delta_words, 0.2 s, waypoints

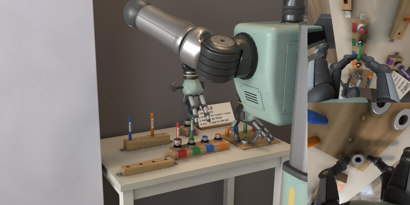R 372 620 1641, 3 100 -1, 90 -3 -43, 42, tips 0 -31 145, 23 102 129, 0 29 147, -23 103 129. L 140 488 1562, 2 100 -6, -40 6 91, 6, tips 0 13 144, 23 -79 145, 0 -10 147, -23 -89 140. Base. Camera 647, 0 27 96, 100 2 0

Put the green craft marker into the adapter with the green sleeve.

R right 0 open 1t500500500i500500500m500500500r500500500 L down 17 close 6t500490496i500500500m500517492r500499499 B500500500
